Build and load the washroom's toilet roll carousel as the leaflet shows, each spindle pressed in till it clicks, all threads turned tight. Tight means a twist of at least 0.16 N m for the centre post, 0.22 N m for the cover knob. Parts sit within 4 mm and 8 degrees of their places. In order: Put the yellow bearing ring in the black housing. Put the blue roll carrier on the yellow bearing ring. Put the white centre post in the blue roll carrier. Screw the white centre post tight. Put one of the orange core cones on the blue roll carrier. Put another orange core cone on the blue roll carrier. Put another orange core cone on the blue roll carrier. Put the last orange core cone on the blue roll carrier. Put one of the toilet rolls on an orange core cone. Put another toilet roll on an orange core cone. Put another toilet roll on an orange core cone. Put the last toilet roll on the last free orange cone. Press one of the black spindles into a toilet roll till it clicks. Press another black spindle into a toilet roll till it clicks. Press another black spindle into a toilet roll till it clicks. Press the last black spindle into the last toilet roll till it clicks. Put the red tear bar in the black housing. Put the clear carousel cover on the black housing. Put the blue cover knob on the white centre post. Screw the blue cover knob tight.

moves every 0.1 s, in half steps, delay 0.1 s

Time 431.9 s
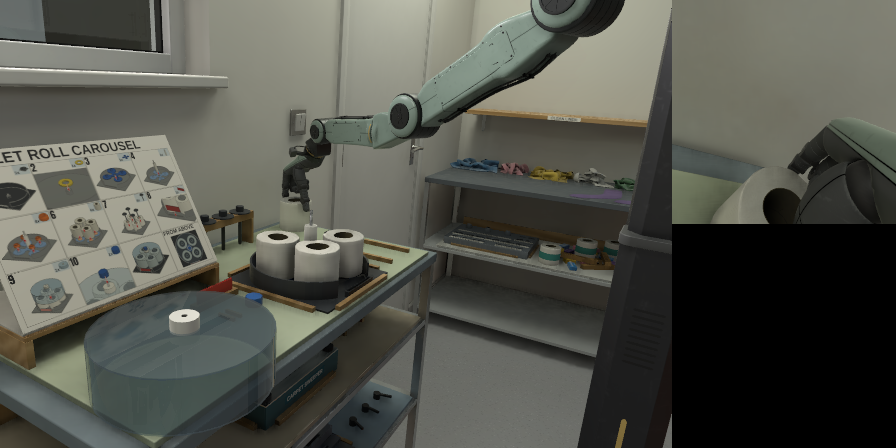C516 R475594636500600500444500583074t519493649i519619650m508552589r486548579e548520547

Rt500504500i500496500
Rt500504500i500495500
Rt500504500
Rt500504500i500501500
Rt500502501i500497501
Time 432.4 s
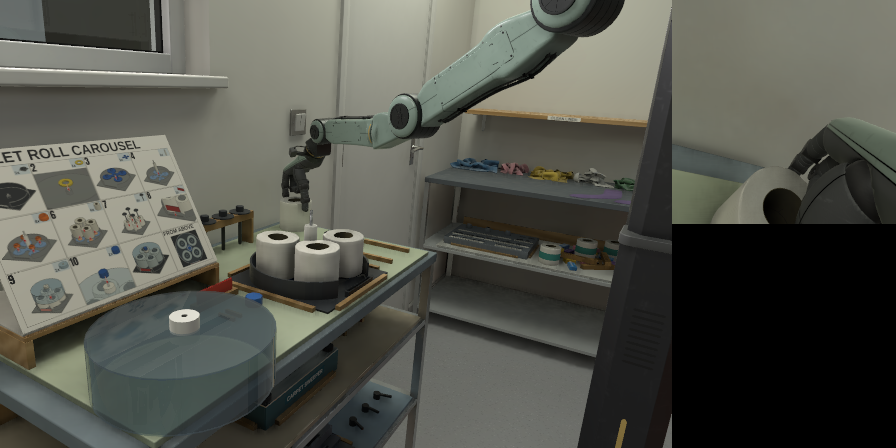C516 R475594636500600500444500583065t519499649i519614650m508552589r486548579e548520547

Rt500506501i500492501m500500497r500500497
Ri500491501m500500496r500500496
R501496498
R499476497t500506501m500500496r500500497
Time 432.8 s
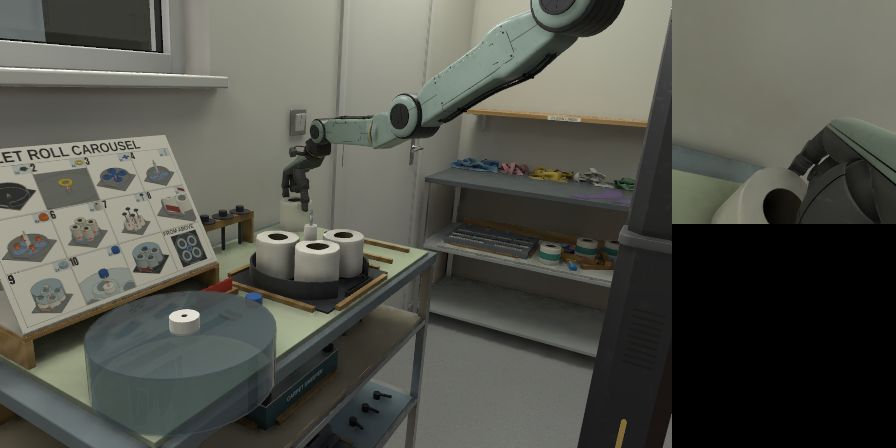C516 R475594636500600500444500583064t519500649i519611650m508553586r486549576e548520547

R501458491500496500500t500507501m500500496r500500497
R503458474500490500500m500500496r500500497
R506466457500484500500i501494501m500500496r500501497
R508468447500480500500m500500496r500501497
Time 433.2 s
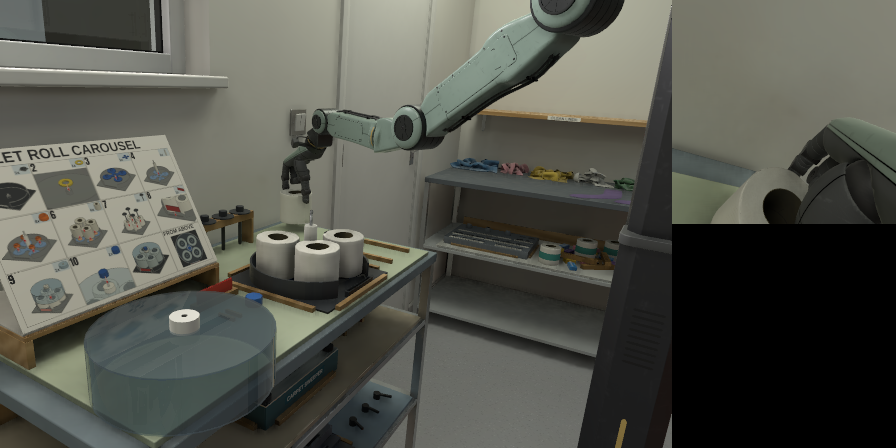C516 R476586630500600501439499579062t519501649i519611650m508553581r486549572e551529541

R509474433498474499500
R510480420498468499500m500501497r500501497
R511482414498466499500
R511482409498466499500
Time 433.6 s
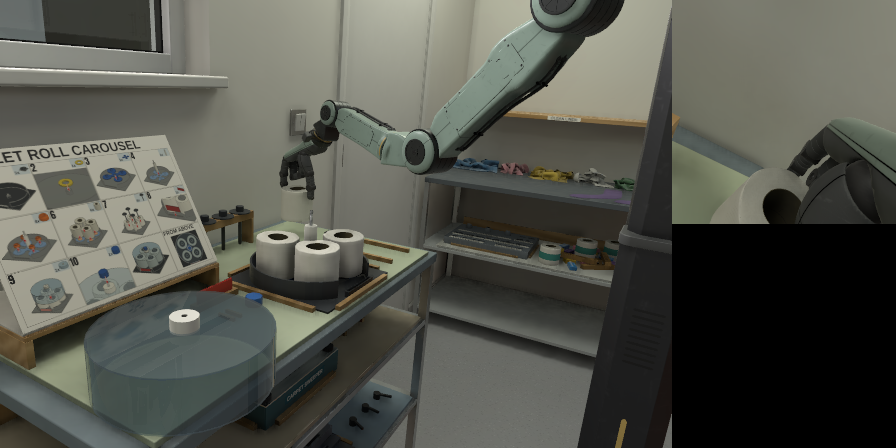C516 R478580614500600501423499563062t519501650i520611651m508554577r486550569e557540532

R511480409497466501500m500501499r500502499
R511482409497464501500
R510482411498464499500
R510482411497464498500
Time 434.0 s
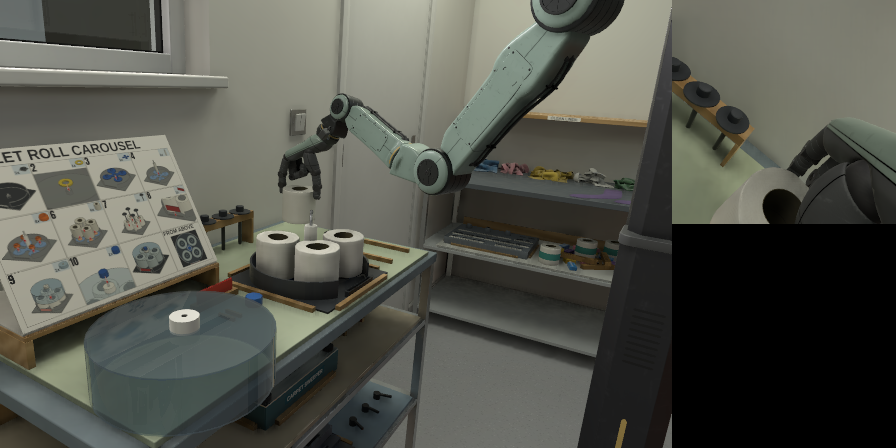C516 R481576594499600501409499541062t519501650i520610651m508554576r486552568e563548523

R511482409497464498500
R511484409498466499500
R510490411497466501500
R510496411497464501500
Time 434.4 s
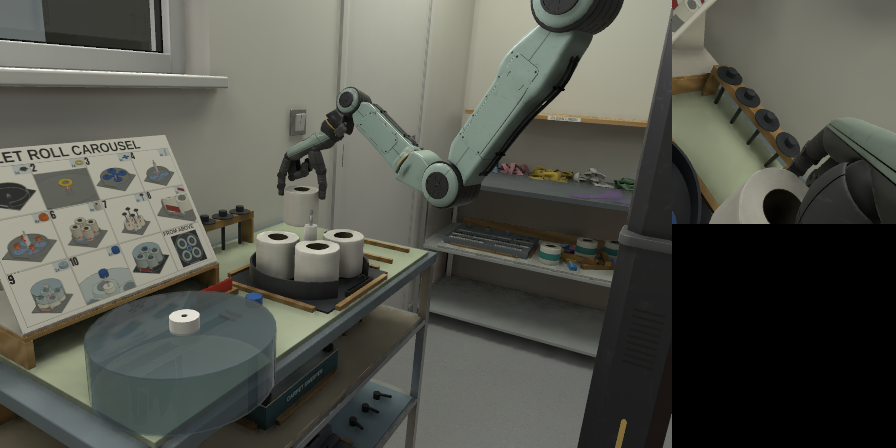C516 R483573574499600501401499515062t519501650i520610651m508554576r486552568e566553516

R511502409498464499500
R512510412497466498500
R508530426497472498500
R504546446498478499500
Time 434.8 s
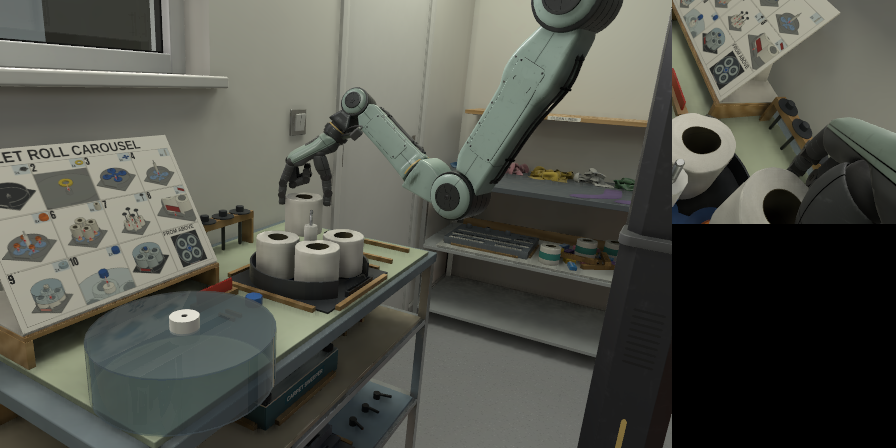C516 R486575555500600501400500491062t519501650i520610651m508554576r486552568e570557509

R503550471
R501542491497496501500
R501524498
hold
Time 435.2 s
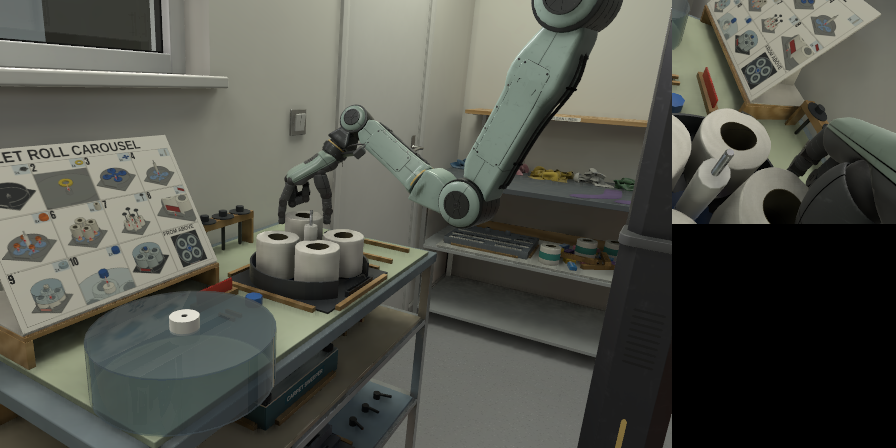C516 R486584551500600500401500485062t519502650i520610651m508554576r486552568e573559505

hold
hold
R500514500
R500530500t501505500i499495500
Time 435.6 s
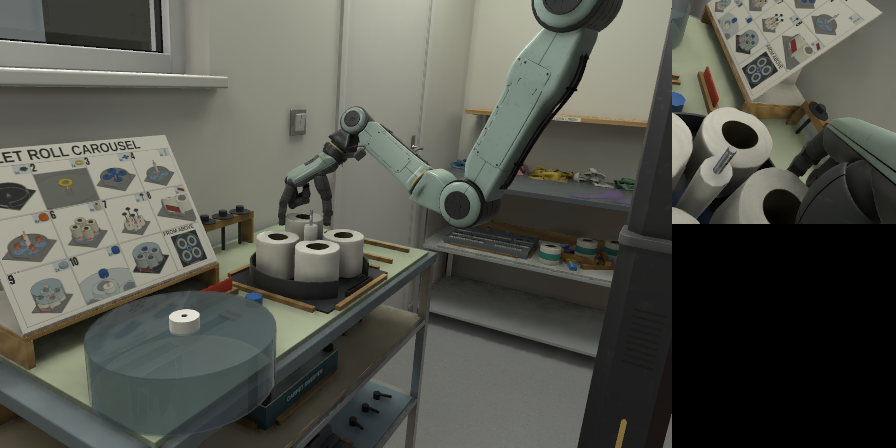C516 R486585551499600500401499485062t519502650i520610651m508554576r486552568e573559505

R500530500
R500518500
R500508500
Rt500506500i501494500
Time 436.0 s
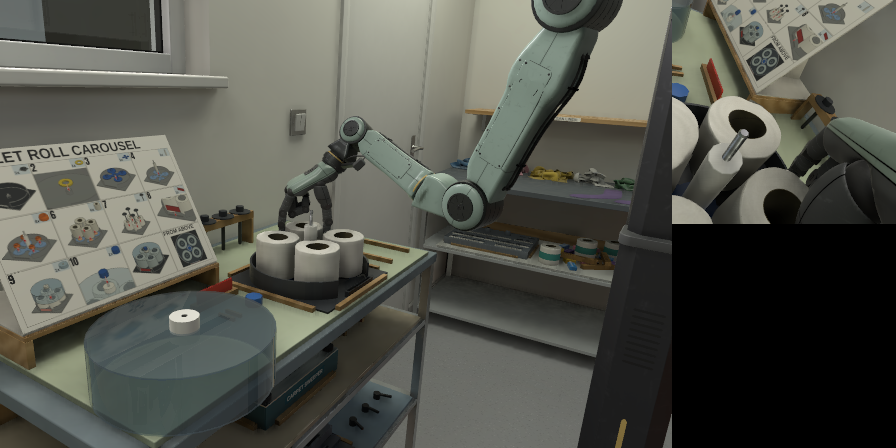C516 R486590551500600500401500485062t520502649i519610650m508554576r486552568e574560504

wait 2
R500500500
Rt500502500i500498500
Rt500499500i500501500
hold
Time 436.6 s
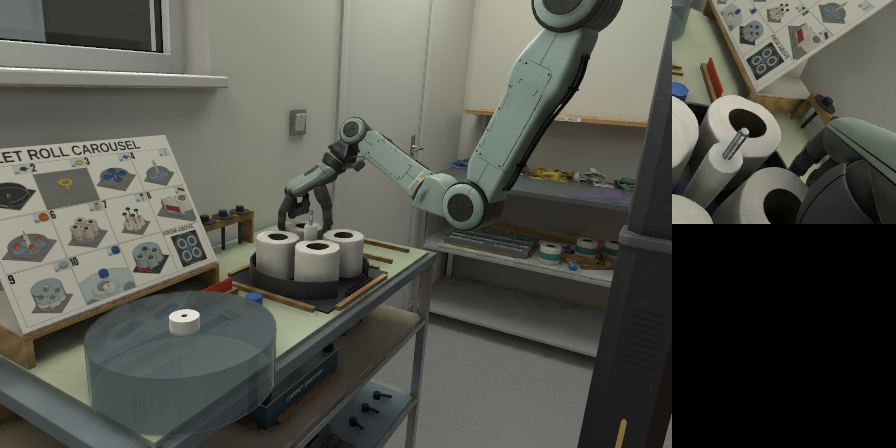C516 R486590551499600500401499485062t520501649i519610650m508554576r486552568e574560504

Rt500499500i500501500
Rt500499500i500501500
Rt500497500i500503500
Rt500496500i500504500
Rm500500501r500500501
Rt500499500i500502500m500499506r500498505
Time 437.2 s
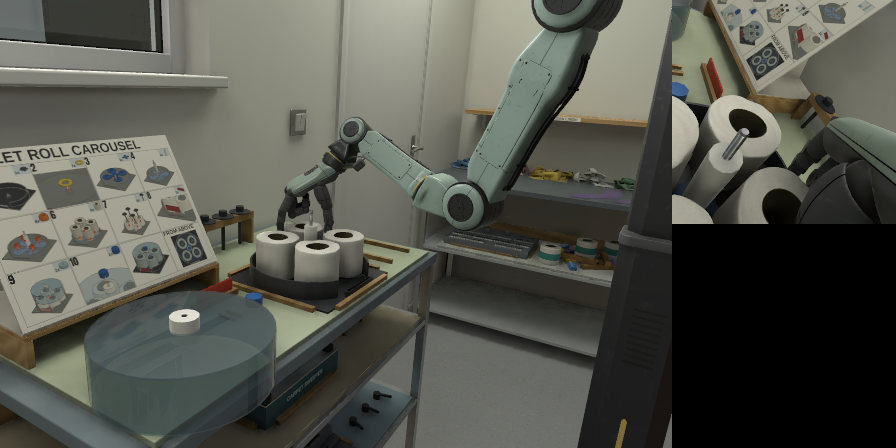C516 R486590551499600500401499485070t520496649i519615650m508554576r486552568e574560504

R500498500m500500507r500499506
R500486500m500500507r500499506
R500472500m500500506r500499506
R500466500m500499505r500498505
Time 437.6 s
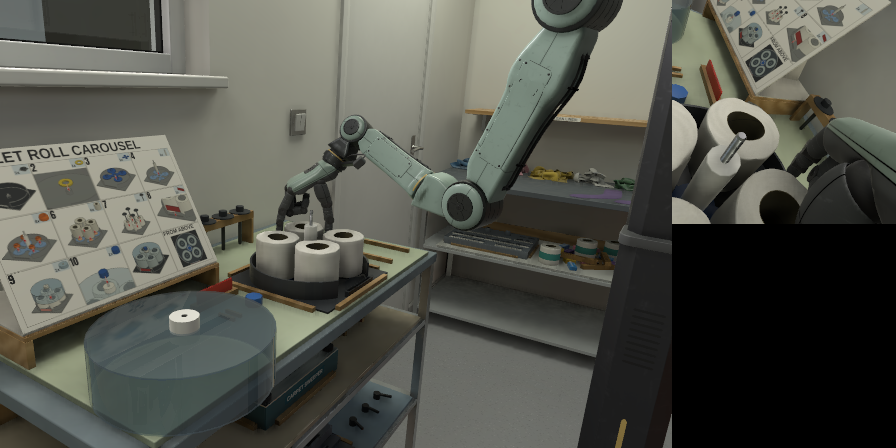C516 R486587551499600500401499485070t520496649i519616650m508554585r486550576e574559505

R500464500m500499505r500498504
R500478500t500499500m500499503
R500494500
hold
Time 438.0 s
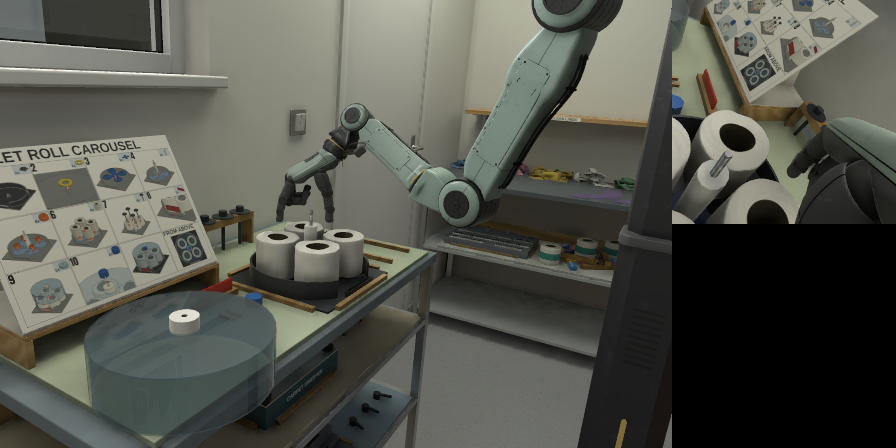C516 R486582551499600500401499485070t520495649i519616650m508552589r487548579e573559506

hold
R473494503500508500500t500502500i500497500
R445490507500516500500t500506500i500494500
R422488510501520498500t500509500i500491500
R411490510500524500500t500510500i500490500
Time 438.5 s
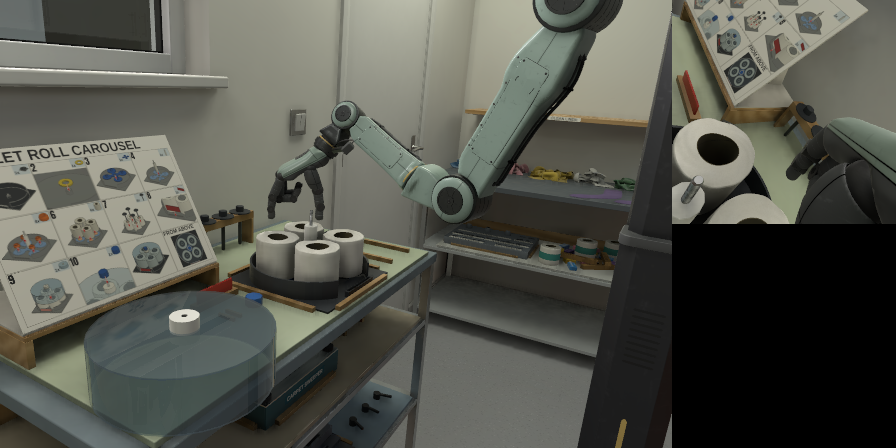C516 R476581553500600500400500495061t520501649i519610650m508552589r487548579e566556508

R407492513502526501500t500510500i500490500
R407494513502526501500t500511500i500490500
R407494513502526501500t500511500i500490500
R407496513502528501500t500510500i500489500
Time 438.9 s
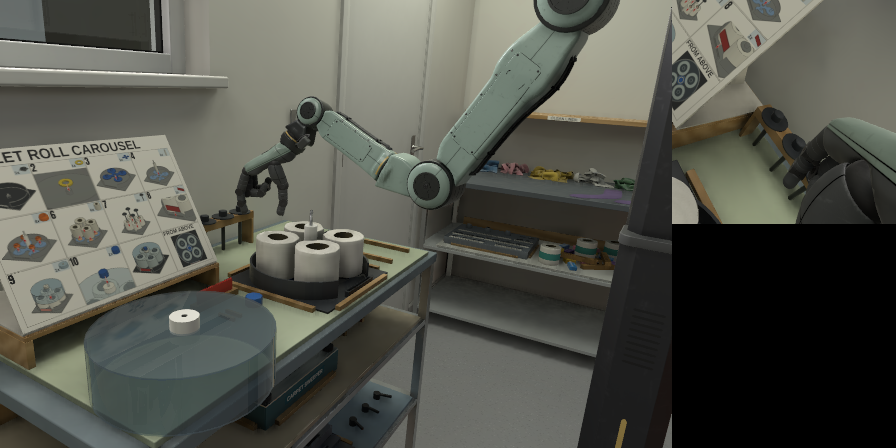C516 R455579556501600499401501515042t520514649i519597650m508552589r487548579e553549511

R405496512502528501500t500510500i500489500
R407498513502526504500t500509500i501489500
R412502511502524504500t500510500i500495500
R422504510502522501500t500509500i500495500
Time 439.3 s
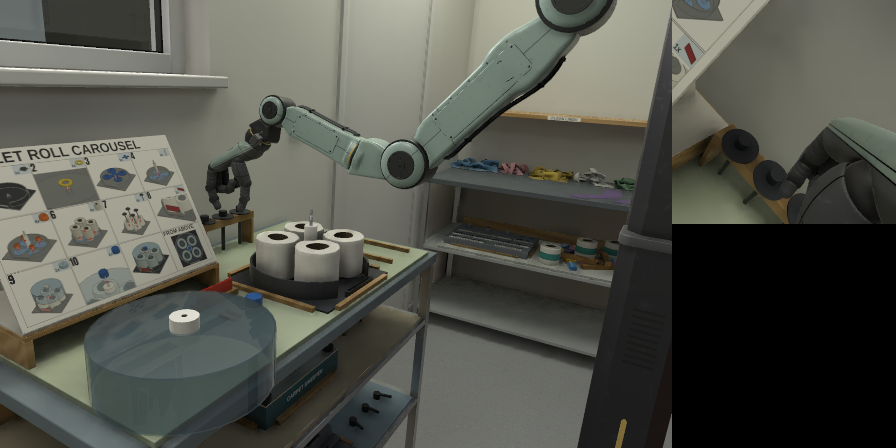C516 R434579558501600499406501534024t520526649i520585650m508552589r487548579e538538513

R437504509502518501500t500503500i500496500
R452504507502514501500t500499500i500499500
R475502504t500503499i500496499m500500499r500500499
R493500500t500501500i500499500m500500501r500500501
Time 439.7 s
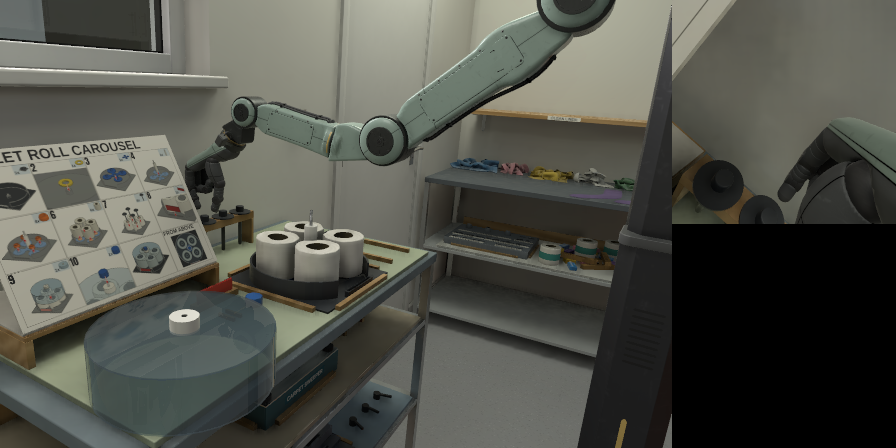C516 R423580560501600500410501544019t520529649i520582650m508552589r487548579e529529514

R500500500501502503500t500502500i500498500m499500500r500500501
Rt500504499i500496499m500500498r500500498
Rt500501500i500499500m500501500r500500499
R500502500i500501500m500500501r500500501
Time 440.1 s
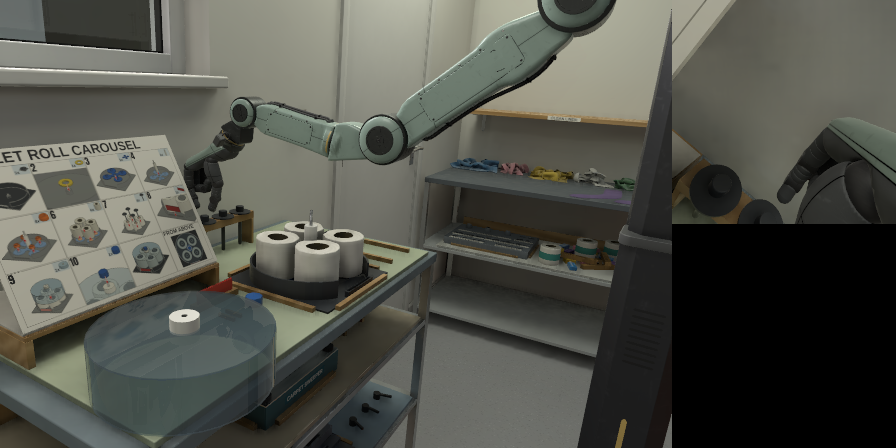C516 R423580560500600500410500544014t520533648i520579649m508552588r487548578e530529513

Rr500500501
R502502501r500500501
R502502501
hold
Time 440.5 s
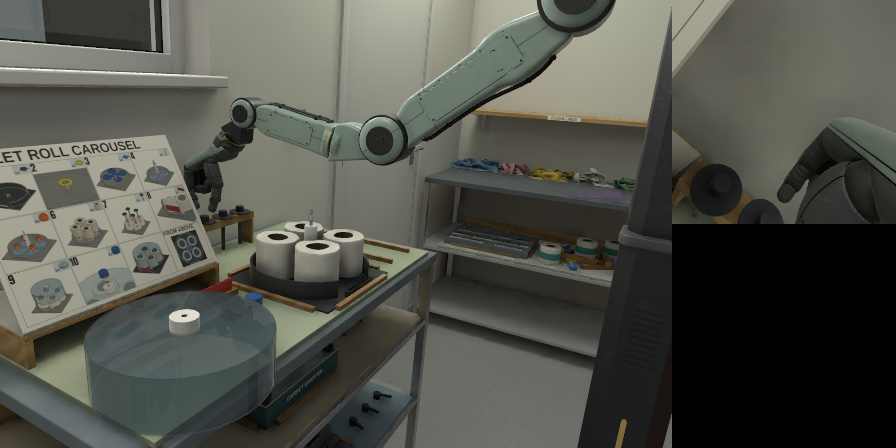C516 R423580560500600500410500544016t520532649i520581650m508552590r487548580e530530513

hold
R498516499
R500532500
R499532502
R499524502
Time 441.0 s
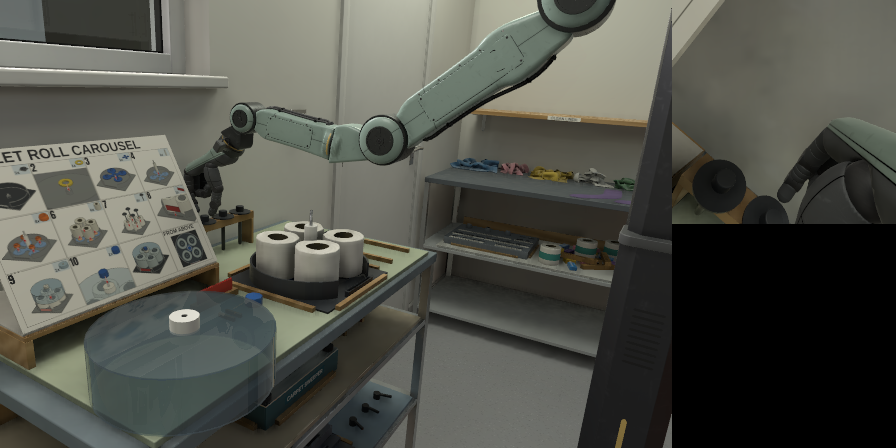C516 R423585560500600500410501544016t520532649i520581650m508552590r487548580e530530513

R500512500
hold
hold
hold
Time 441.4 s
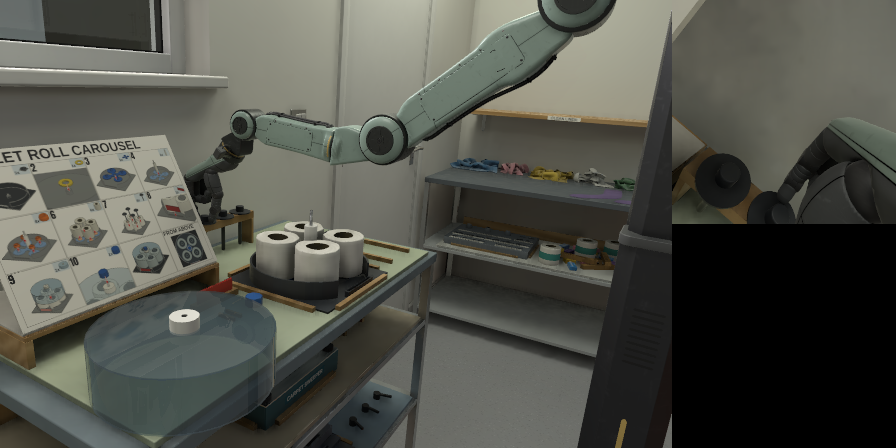C516 R423586560500600500410500544015t520532649i521580650m508552590r487548580e530529513

Rt500501500
Rt500505500i500497501
hold
Rt500505500i500496500
Rt500504500i501493500
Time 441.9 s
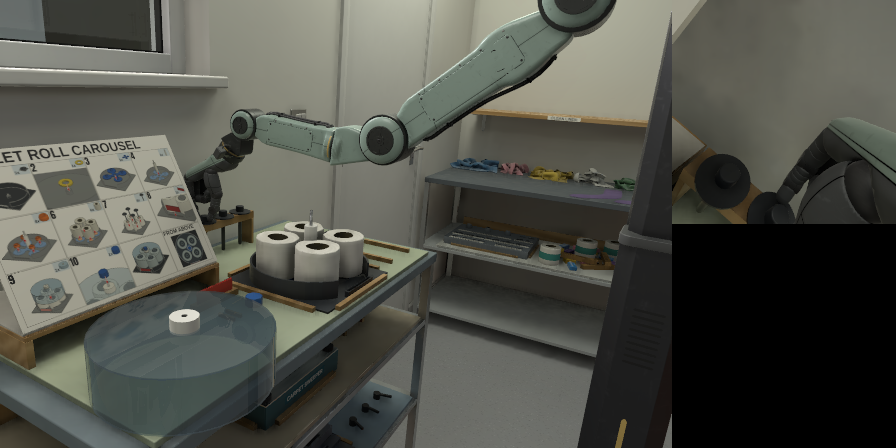C516 R423586560500600500410500544011t520536649i520579651m508552590r487548580e530530513

Rt500499500
Ri501493500
Ri501492500
Rt500501500i500497499
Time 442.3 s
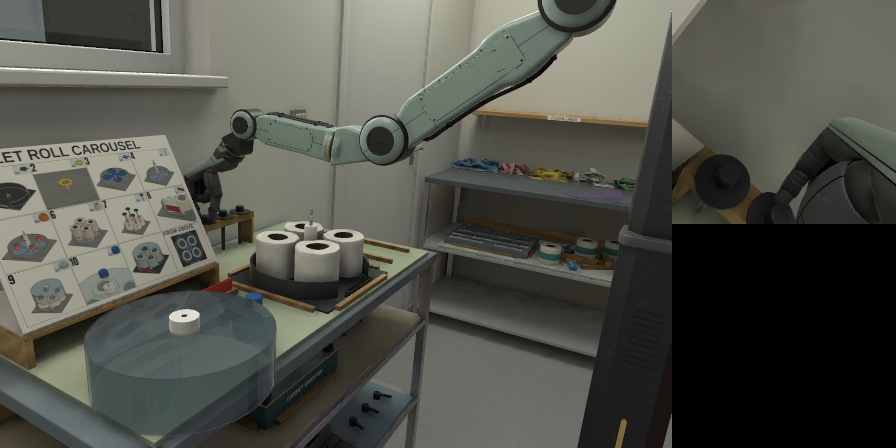C516 R423586560499600500410499544009t520535649i521573651m508552590r487548580e530530513

Rt500508498i501492497m500500499r500500499
Rt501514497i502487495m500500496r500500496
Rt502517495i503484494
R503504499m500500496r500500496
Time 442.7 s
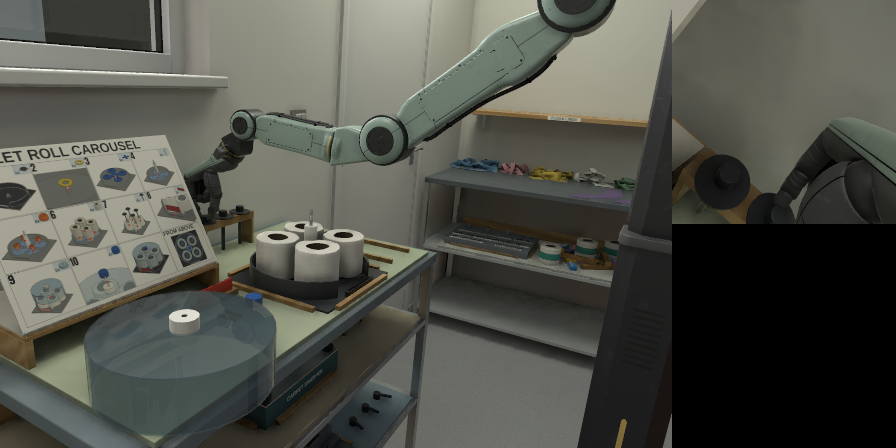C516 R423586560500600500410500544006t519537649i521571650m508552587r487548577e530530513

R503484499m500500496r500500497
R501458498m500500496r500500497
R501428498i502484495m500500496r500501497
R501410498m500500496r500501497
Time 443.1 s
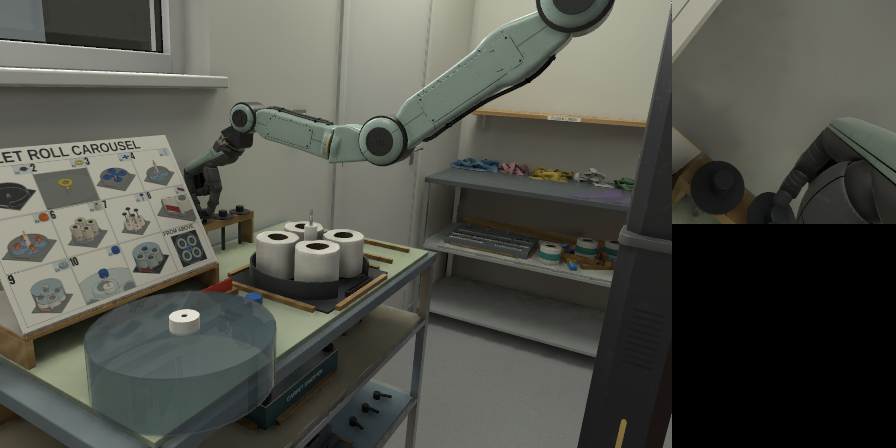C516 R423578560500600500410500544006t519537648i522572650m508553582r487549573e530530513

R504400498
R507404495m500500497r500501497
R529422482499498497500t502515496m500501497r500501497
R551440468499496497500
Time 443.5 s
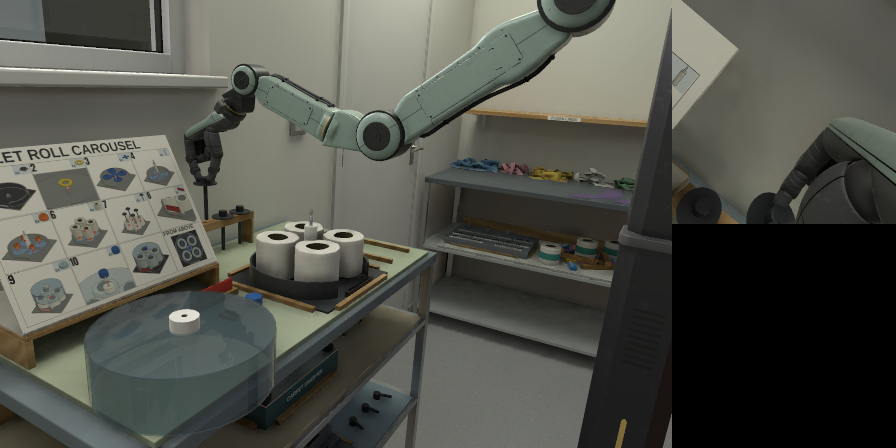C516 R426558558500600500410500544006t519537648i522572650m508553578r486550569e529528514

R567462456m500501498r500501498
R576480449498496499500
R580490447498494499500
R582492446
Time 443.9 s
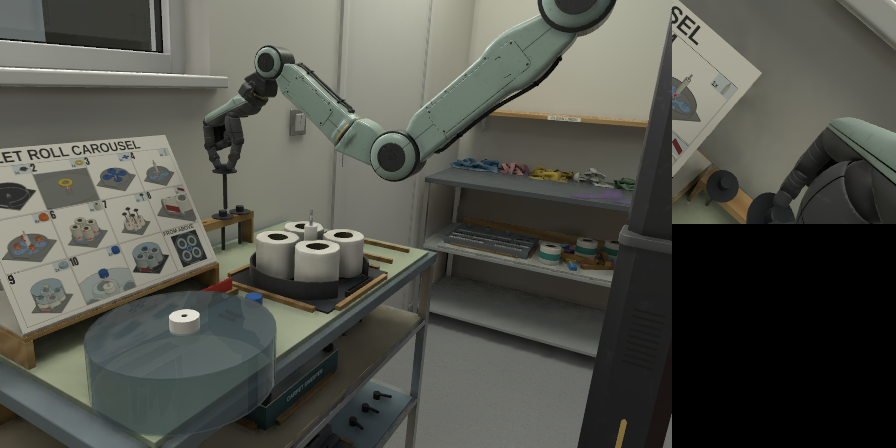C516 R442551547499600501409499541007t519537648i522572650m508554576r486551567e538540508

R585494446499496497500
R585494446499494497500
R585492446
R584494447498496496500
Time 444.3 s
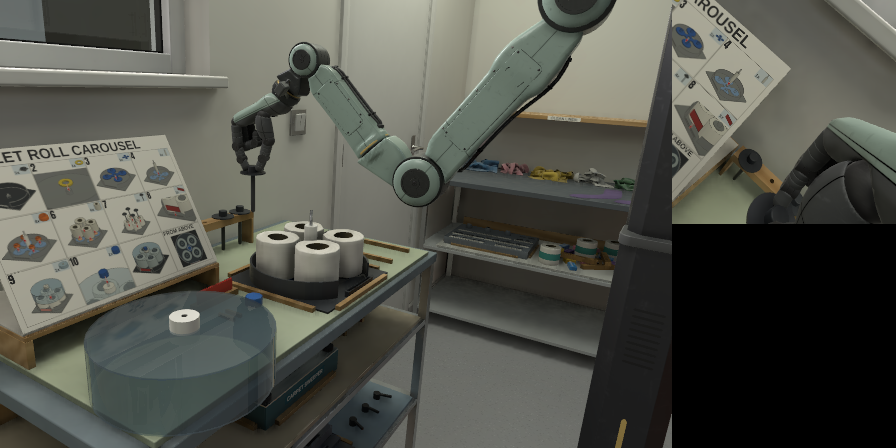C516 R461549535499600501408498538007t519537648i522572650m508554576r486551567e550550502

R567516456498496496500
R546542469499496497500
R525554485
R509548496
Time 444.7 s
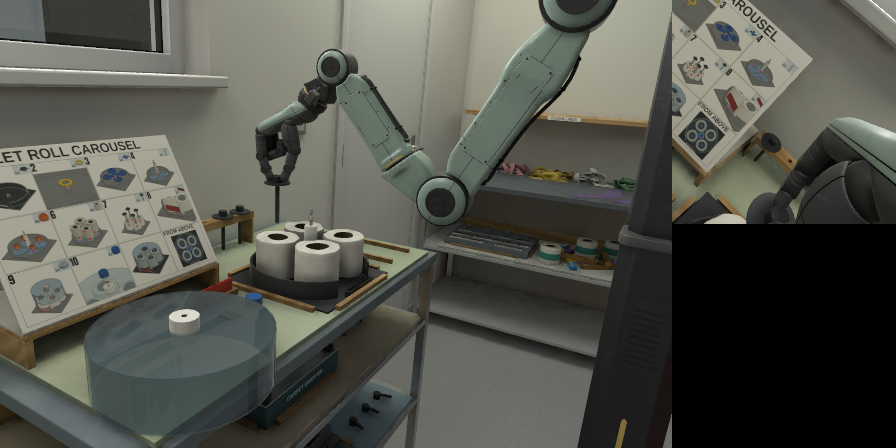C516 R472556528499600501407499536007t519537648i522572650m508554576r486551567e561557496

R503530499
R500510500
R500502500
hold
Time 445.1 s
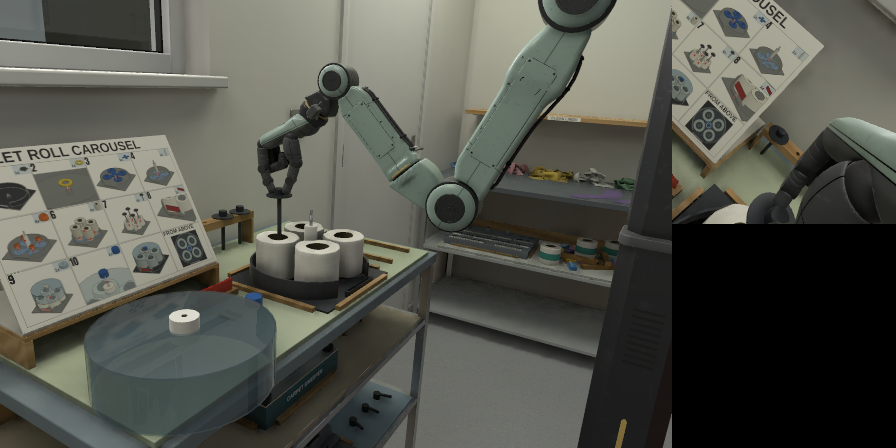C516 R472560528500600500407500536007t519537648i522572650m508554576r486551567e563558495

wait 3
R500498500
hold
hold
R496532500
R493564500
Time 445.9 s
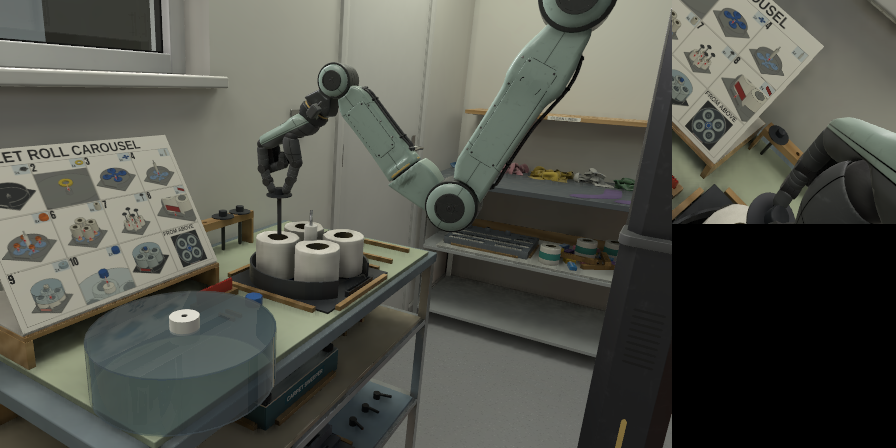C516 R472560528500600500407500536007t519537648i522572650m508554576r486551567e563558495

R496574500
R500566500
R503554499
R503544499
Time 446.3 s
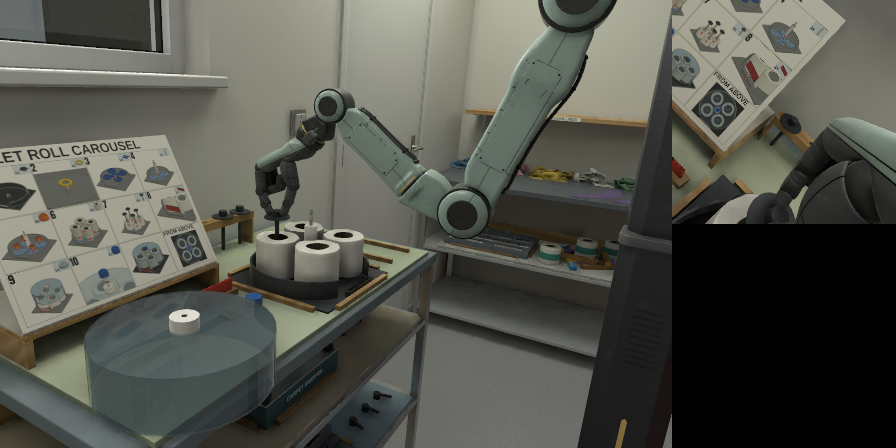C516 R472576528501600500407500536007t519537648i522572650m508554576r486551567e571561492

R500534500
R500530500
R500524500
R500520500
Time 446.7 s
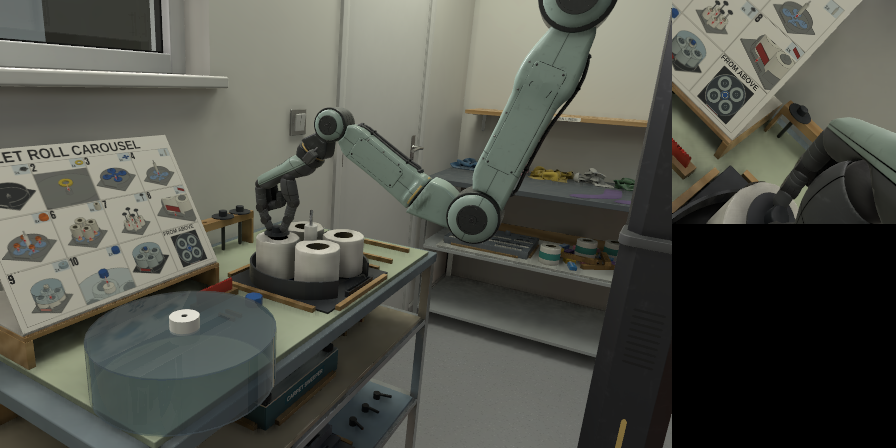C516 R472583528500600500407500536007t519537648i522571650m508554576r486551567e573562491

R502522501
R502528501
R502528501
hold
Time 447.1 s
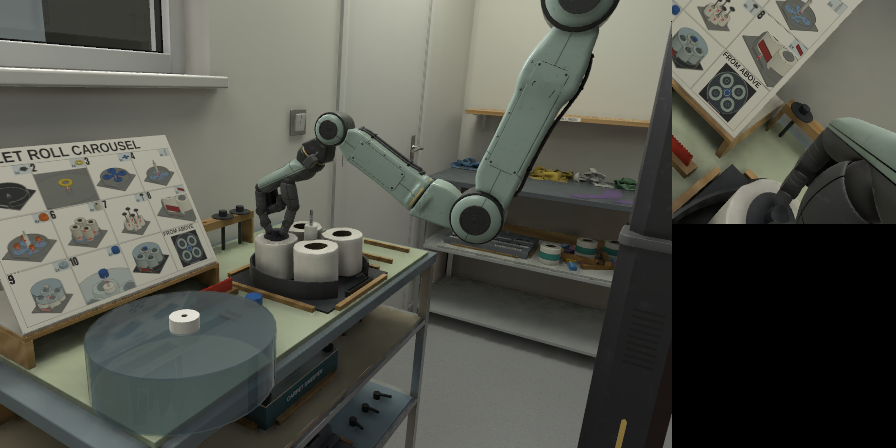C516 R471584528499600500407499536007t520537648i522572650m508554576r486551567e573562491

R499524502
R499518502
R502512501
R502506501
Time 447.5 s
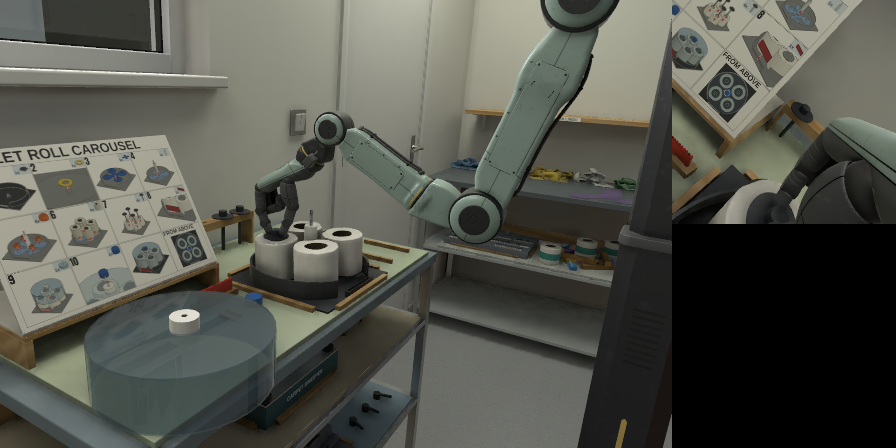C516 R471584528500600500407500536007t520537648i522572650m508554576r486551567e573562491

R501502503
R499496502
R500496500
hold
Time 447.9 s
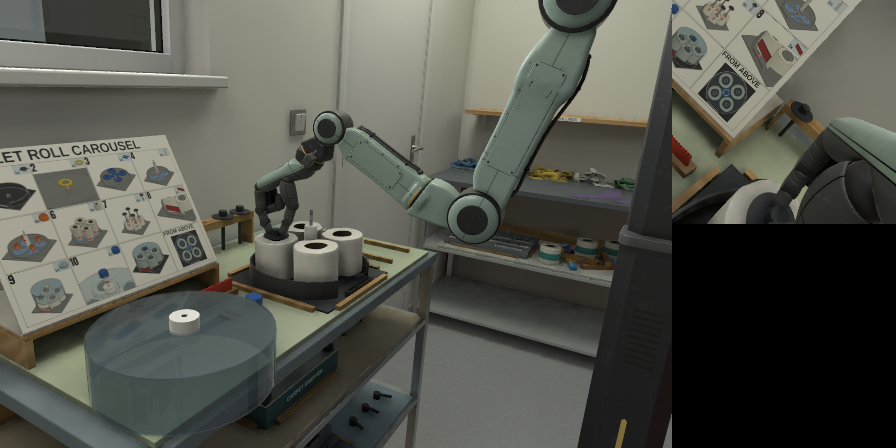C516 R471583528500600500407500536007t520537648i522572650m508554576r486551567e573562491

hold
hold
R500506500
R500512500
R500514500
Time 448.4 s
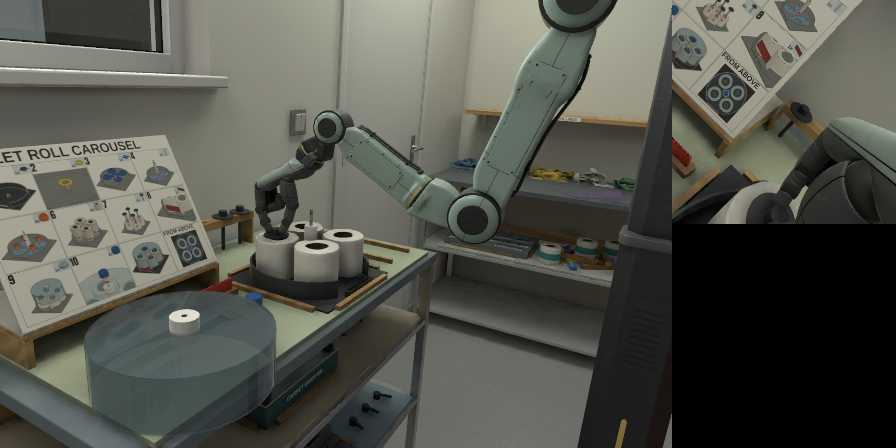C516 R471583528500600500407500536007t520537648i522572650m508554576r486551567e573562491

R502520501
R502524501
R501530503
R501534503
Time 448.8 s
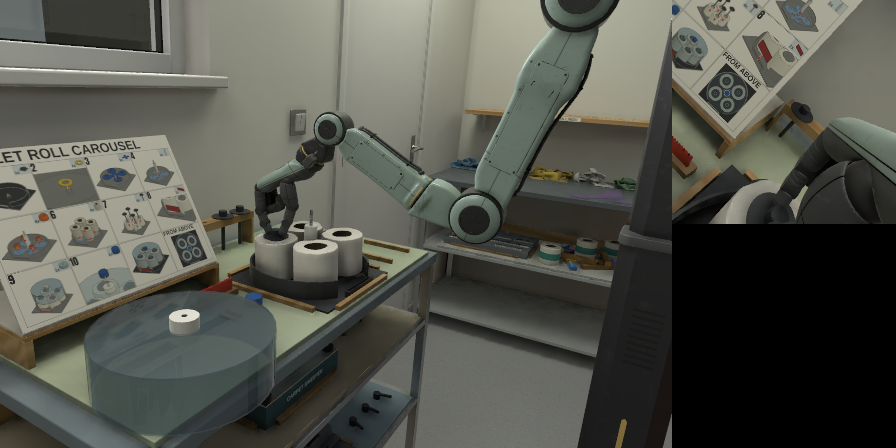C516 R471584528499600500407499536007t520537648i522572650m508554576r486551567e573562491

R501536503
R501536503
hold
hold
R498514503
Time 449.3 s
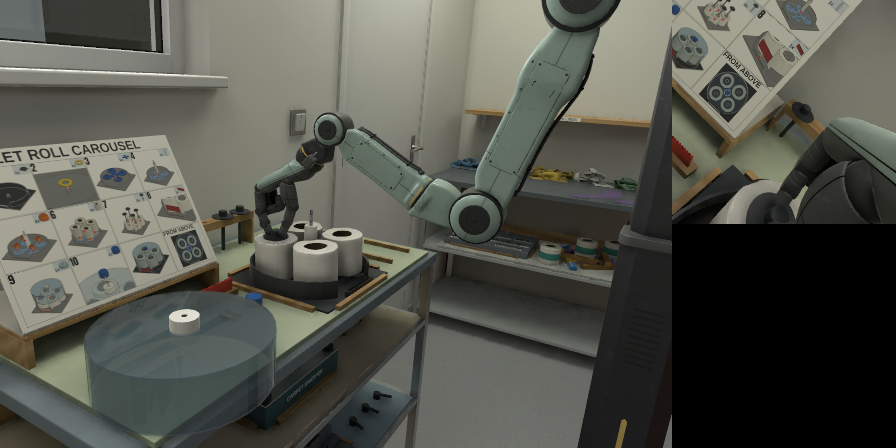C516 R471584528500600500407500536007t520537648i522572650m508554576r486551567e573562491

R501524503
R503522502
R506518501501502498500
R503512502
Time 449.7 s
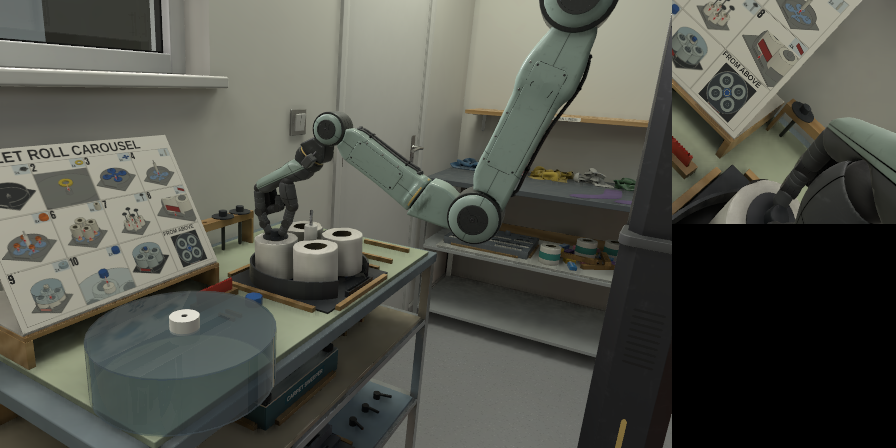C516 R471584528500600500407500536007t520538648i522572650m508554576r486551567e573562491

R503508502
hold
hold
hold
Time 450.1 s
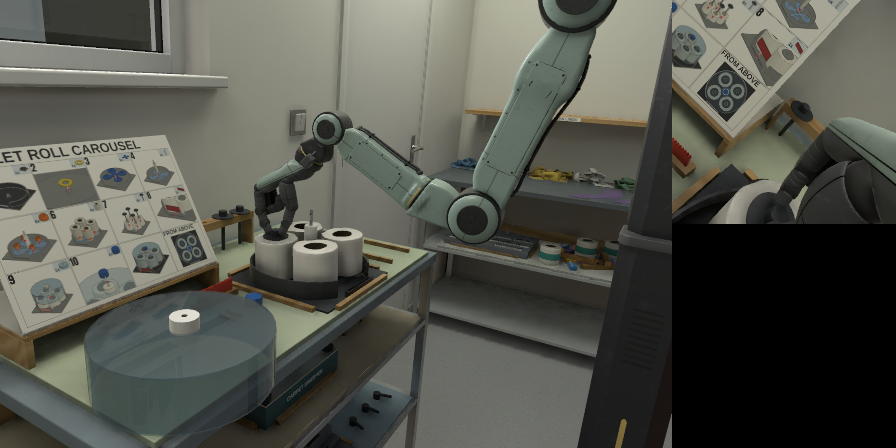C516 R471584528500600500407500537007t520537648i522572650m508554576r486551567e573562491

R503508502
R499500502
hold
hold
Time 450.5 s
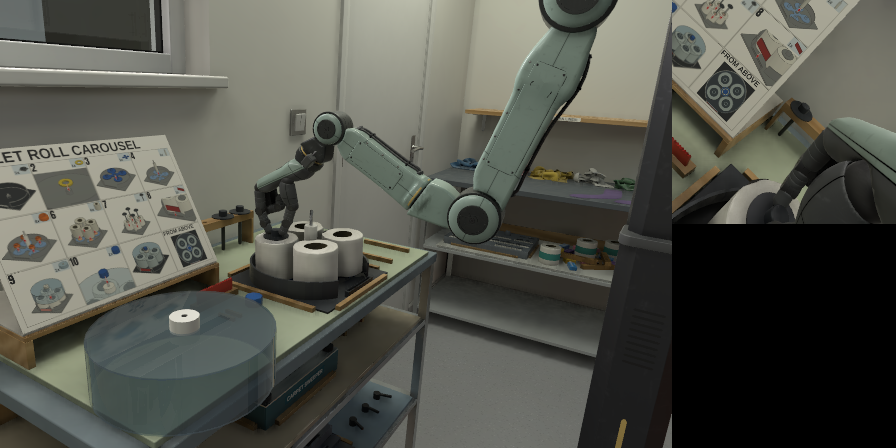C516 R471584528501600500407501537007t520537648i522571650m508554576r486551567e573562491

hold
Rt501514496i502486495r500501500
R500504500t501506498i501494498
R503506499t500499500i500501500r500499500
